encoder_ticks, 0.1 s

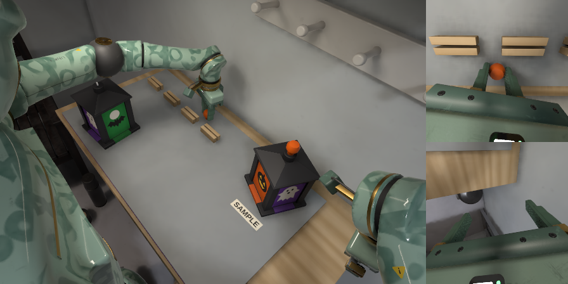R joints 93 68 -70 118 -144 113 -89, 506 -343 244, 43 -10 -90, 89 19 41, 110. L joints 87 23 -90 50 -124 96 166, 631 230 36, 0 0 -100, 21 98 0, 30. Torso joints 300. Base. Camera 162 -286 695, 46 47 -76, 76 -65 6
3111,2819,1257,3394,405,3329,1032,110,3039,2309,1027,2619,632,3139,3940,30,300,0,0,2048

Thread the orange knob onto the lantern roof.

3111,2819,1257,3394,405,3329,1032,110,3041,2309,1027,2619,632,3140,3939,23,300,0,0,2048
